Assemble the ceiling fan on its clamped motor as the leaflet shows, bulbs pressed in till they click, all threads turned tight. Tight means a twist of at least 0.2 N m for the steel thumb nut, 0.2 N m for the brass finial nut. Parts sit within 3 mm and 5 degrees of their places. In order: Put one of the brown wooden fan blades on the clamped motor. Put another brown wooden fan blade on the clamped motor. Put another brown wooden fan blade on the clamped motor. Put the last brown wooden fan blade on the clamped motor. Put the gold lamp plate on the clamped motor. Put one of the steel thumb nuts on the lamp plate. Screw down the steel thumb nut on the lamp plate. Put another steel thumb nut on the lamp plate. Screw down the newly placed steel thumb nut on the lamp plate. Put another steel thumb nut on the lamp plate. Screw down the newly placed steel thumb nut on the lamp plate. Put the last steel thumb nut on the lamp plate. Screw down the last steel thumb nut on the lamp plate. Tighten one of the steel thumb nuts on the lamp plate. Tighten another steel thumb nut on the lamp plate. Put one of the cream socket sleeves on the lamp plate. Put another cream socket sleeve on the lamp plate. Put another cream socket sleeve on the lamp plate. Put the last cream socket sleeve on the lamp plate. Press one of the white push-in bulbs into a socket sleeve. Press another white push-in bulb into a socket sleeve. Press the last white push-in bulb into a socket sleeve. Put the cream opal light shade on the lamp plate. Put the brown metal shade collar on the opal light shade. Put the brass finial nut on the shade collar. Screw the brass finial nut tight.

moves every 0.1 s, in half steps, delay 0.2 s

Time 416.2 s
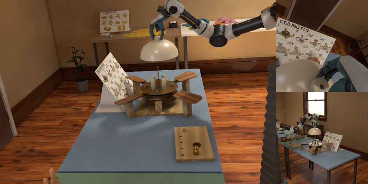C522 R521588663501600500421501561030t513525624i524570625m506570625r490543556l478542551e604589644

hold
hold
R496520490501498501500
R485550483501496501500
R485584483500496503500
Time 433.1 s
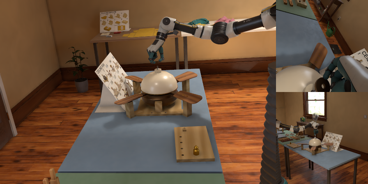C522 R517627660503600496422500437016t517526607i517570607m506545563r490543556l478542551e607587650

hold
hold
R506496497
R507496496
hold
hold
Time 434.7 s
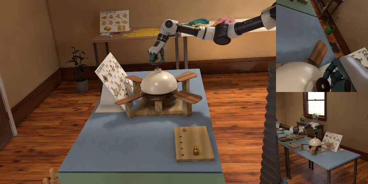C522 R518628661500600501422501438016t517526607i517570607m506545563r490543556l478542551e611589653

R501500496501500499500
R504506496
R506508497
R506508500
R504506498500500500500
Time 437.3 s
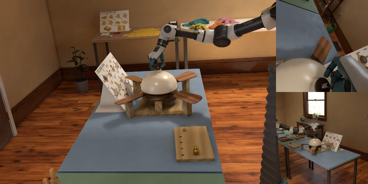C522 R518636661502600502422502437027t516518607i516576608m506543567r490542559l478540553e610591650

R505444491500498500500r500500502
R512450462500492500500r500500502l500500502
R521478426500486500500m500500501r500500502
R527504402500480500500r500500502l500500502
R527514393499478501500r500499501
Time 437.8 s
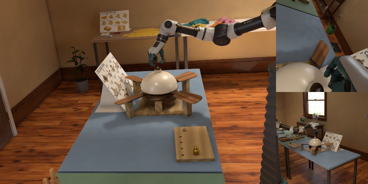C522 R518628658501600502423502436027t516518607i516576608m506544573r490541564l478540557e611590652

R523514403497480500500r500499501l501500501
R519506422499484499500
R513502454499490499500l501499501
hold
hold
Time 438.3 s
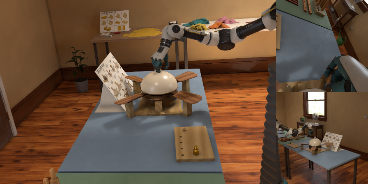C522 R524631634501600502435502424027t516518607i516576608m506544574r490540566l479540559e615598651

R503496500
hold
hold
R501496499
hold
R501496499
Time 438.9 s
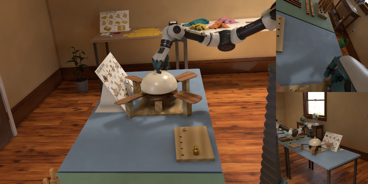C522 R524631632501600502437502423027t516518607i516576608m506544574r490540566l479539560e615598651

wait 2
Rt500499501i500501502m500500501
Rt502495508i500507510m499501512
Rt502486515i502518516m498514534
Rt498476515i504525513m499537546
Rt499476508i506520506m501557537
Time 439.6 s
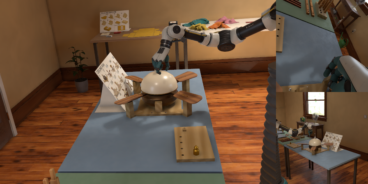C522 R524631632501600502437502423033t517515612i516581615m506543582r490540566l479539560e615598651

Rt499485502i506510501m502549517
Rt500494500i504503500m502529503
Rt499498499
hold
R505500486501498501500t499513501i500489501m500489500
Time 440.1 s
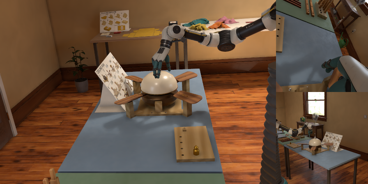C522 R524631632501600502437502423096t516489623i523606624m506604626r490540566l479539560e615598651

R512508459501492501500t500516502i500488501
R518518429500486500500i500487500m500489499
R523526406500480500500t500506499i500489500m500489500
R527530390500476500500t500503498i500488500m500488500
R528532383500476500500t500508499i500488500m500488500
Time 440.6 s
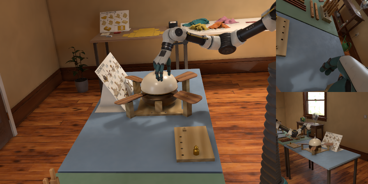C522 R526634622501600502442502418073t515504626i524592625m507593625r490540566l479539560e615602648

R528532380497476500500t500511500i500489500m500488500
R528534380497476500500t500512500i500494500m500489500
R528534380500474500500t500511500i500495500m500495500
R528532383500476500500t500499500i500499500m500499500
R527530382500476500500t500503499i500495499m500497499r500500499l500500499
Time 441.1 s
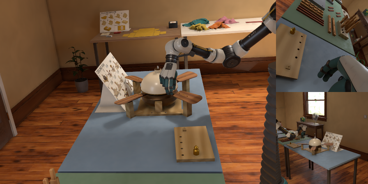C522 R533644592500600501461501408044t515516624i523576625m506574625r490540566l479539560e615615630

R528530380500476500500t500503500i500498500m500498500r499500500l500501500
R529526379499474501500t500506500i500498500m500498500r500500499l500500499
R531524380499474501500t501510499i500496500m500496499r500500497l500500498
R529522379500474500500t500502500i500499500m500499500r501500500l500499500
R528520378500476500500t500498500i500501500m500501500r500500501l500500501
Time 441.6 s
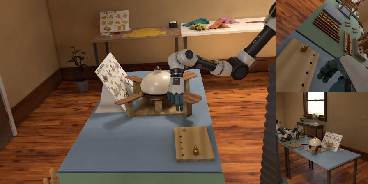C522 R539652561500600501483501401035t515522624i523572625m506572625r490540566l479539559e615623602

R528520380500476500500
R529522379499476501500
R527526390499476501500
R523532406499480501500
R518538432500486500500
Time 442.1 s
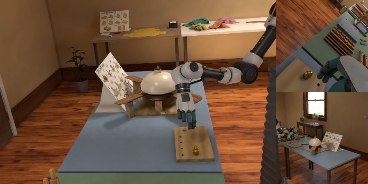C522 R546659530500600500506500400036t515522624i524572625m506572625r490540566l478539560e616620576

R512544462500492500500
R505536486
R503518497
hold
hold
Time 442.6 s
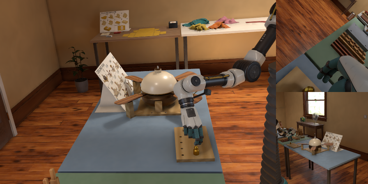C522 R548669518501600500515500401036t515521624i524572625m506572625r490540566l478539560e616614567

hold
R503516500
R503536500
R503548500
R501546499499500501500
R503540500
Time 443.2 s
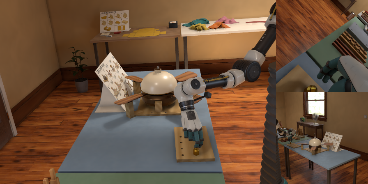C522 R549673518501600500515500401036t515521624i524572625m506572625r490540566l478539560e615614567

R503528500
R501514499
hold
hold
hold
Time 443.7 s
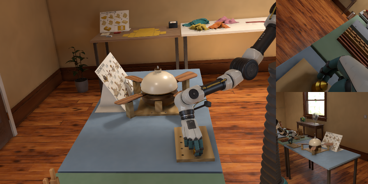C522 R548683518500600500515500401036t515521624i524572625m506572625r490540566l478539560e613611567

hold
hold
R504498501
hold
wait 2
Rt500511500i500489500m500489500
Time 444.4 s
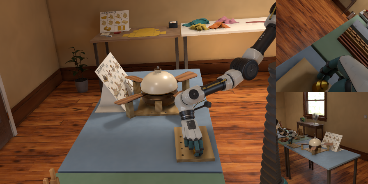C522 R549683518500600500515500401036t515521624i524572625m506572625r490540566l478539560e613612567

Ri500488500
Rt500503500i500497500m500498500
Rt500504499i500499499m500500499r500500499l501500499
Rt501509497i499497498m500498498r500500497l501500497
Rt501515496i499493498m499493498
R503480500i499493498r500500497l501500497
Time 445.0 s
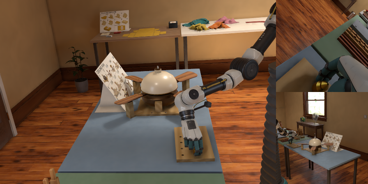C522 R549683518500600500515500401023t515528624i524565625m507566625r490540566l479539560e613612567

R502452504500502500500t501511497r500500497l501500497
R496436521500512500500i499492498
R490434554500526500500t501511497r500500497l500500498
R485440582500538500500r500500497l500500498
R479448604500548500500
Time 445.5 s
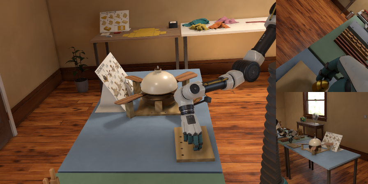C522 R548676519500600500512500401018t515531624i524565625m506563624r490540561l479539555e616616568

R477454614500554500500
R476458621501558499500r500501498l500501499
R476460618501556499500
R475460619500556500500
R475460617500556500500r499501499l500501499
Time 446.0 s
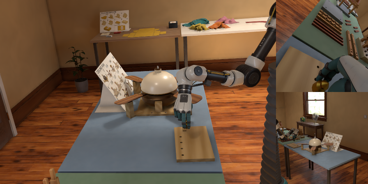C522 R543663546500600500469499405018t515531624i524565625m506563624r490540558l479539553e624628587

R478458617500556500500
R476456618500558500500
R478454617501556499500r500502499l500501499
R476450615501556499500
R476448615501556501500
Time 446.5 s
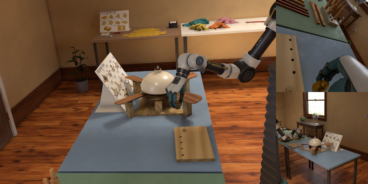C522 R536653578500600499426499432018t515531624i524565625m506563624r490541556l478541551e626629612

R477446614501554501500
R477444614500554500500
R476442612500554500500
R477442611500554500500
R479440609501554499500
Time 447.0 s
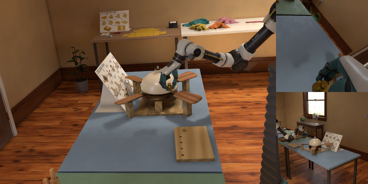C522 R529641608500600500403500475018t515531624i524565625m506563624r490543556l478542551e625621635

R477438611503554500500
R476440612501554501500
R477442611501554501500
R479448607500552500500
R480462600501548499500
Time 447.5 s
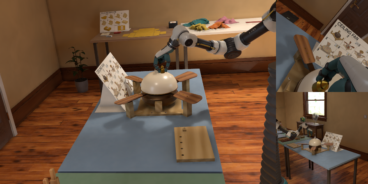C522 R523626637500600500403500524018t515531624i524565625m506563624r490543556l478542551e621607648

R485484582501540499500
R493516548501524501500
R499532518501510501500
R503524503
R503506497
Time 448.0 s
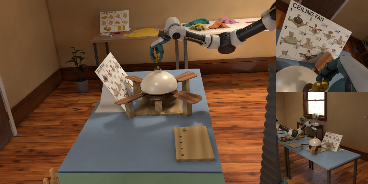C522 R518620661500600499419500558018t515531624i524565625m506563624r490543556l478542551e615601648

hold
hold
hold
hold
hold
R503494497t500511497m501495498
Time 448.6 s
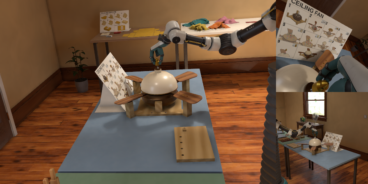C522 R518624661500600500419500559018t515531624i524565625m506563624r490543556l478542551e615603647

hold
hold
R501496499
hold
R503496497503500500500
R504496498504500501500
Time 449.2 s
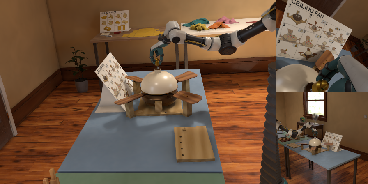C522 R518624661500600500419500559018t514531624i524564625m507563624r490543556l478542551e615603647

R503496497506500503500
R504496498506500503500
R503498497
R503502500
R501504499
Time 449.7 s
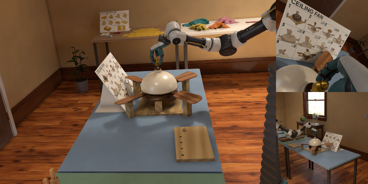C522 R518624661499600503419497559018t514531624i524564625m507563624r490543556l478542551e616604647

R504506498
R503506497
R504508498t502512497
R501506499
R501504499
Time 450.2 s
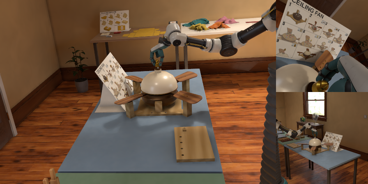C522 R518626661498600504419497559018t514531624i524564625m507563624r490543556l478542551e616605646

R501502499
hold
hold
Rt501508498i499496499m500497499
Rt500502500i500499500m500499500
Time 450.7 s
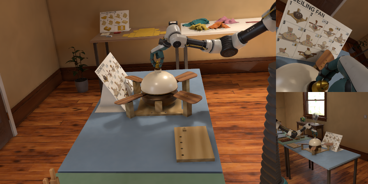C522 R518628661498600504419496559018t515531624i524564625m507563624r490543556l478542551e616605646

Rt500498500i500502500m500502500
Rt500496500i500504500m500504500
Rt500493500i500507500m500507500r500500501l500500501
Rt501490500i500508500m500509500r500499504l500498504
Rt500493500m500507501l501497504
Rt500496500r500498507l500499504
R504496498t500499500r500500504l501500502
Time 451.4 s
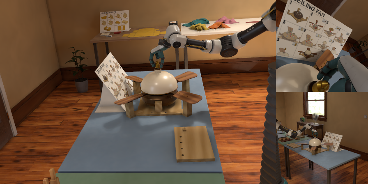C522 R518628661498600504419497559035t515521624i524572625m507571624r490542558l478541553e616605646

Ri500501500r500500504l501500502
R500496500497500497500r500500502l500500502
R494500503488500486500r500499503l500500502
R492504506480500475500l500500502
R489506506475500471500
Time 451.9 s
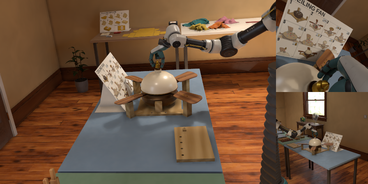C522 R518629661500600502419499559040t515519624i524574625m507574625r490541564l478540557e616605646

R489506506478500474500
R486502509488500486500l500500501
R483496512
R480494503
R476494496501502501500t501507500
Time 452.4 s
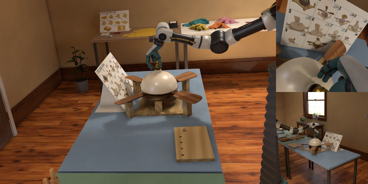C522 R515631663520597485422525557044t514515625i524574625m507574625r490540566l478539559e602595636

R472494501t502512500
R472492512t502515499
R481494523t499517499
R497496530t496513498
R513494527t496506499
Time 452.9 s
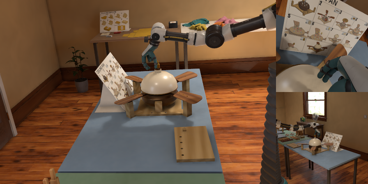C522 R508631663520597485422525557041t519518625i524574625m507574625r490540566l478539559e594585627

R523492522t498497500
R530494512t500494501
R531496499t500493501
R529496487
R523498475t501494501
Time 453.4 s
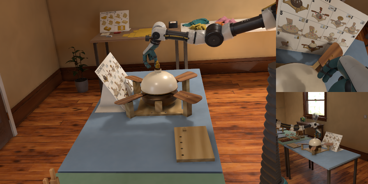C522 R511630670519597486422524558035t514524624i524574625m507574625r490540566l478539559e594584630

R512496467t503493501
R501496465t505492501
R486496468t508493501
R475496477t512498501
R467494488t513504501
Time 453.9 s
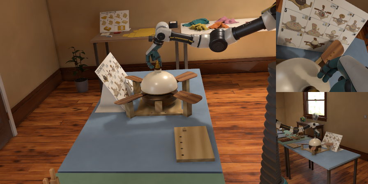C522 R514631665520597486422524557044t507515624i524574625m507574625r490540566l478539559e600593635

R468494502t512511500
R479496519t505515499
R495498526t500512499
R512496525t498508499
R522492521t495502500
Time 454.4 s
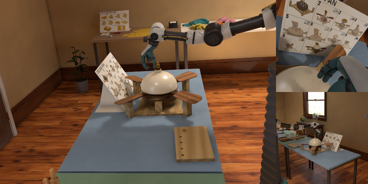C522 R507631665520597485422525557041t522518624i524574625m507574625r490540566l478539559e592583627

R529494511t495498500
R531496496t495495501
R531498485t496494501
R525498474t498491501
R513496466t501491501
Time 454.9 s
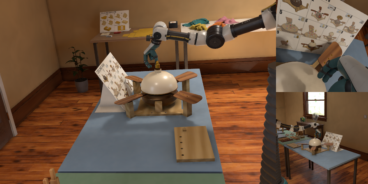C522 R512631670519597486422524558034t514525623i524574625m507574625r490540566l478539559e596587632

R501496465t504491501
R486496468t507494501
R475496477t510499501
R469496489t512504501
R470494505t511511501
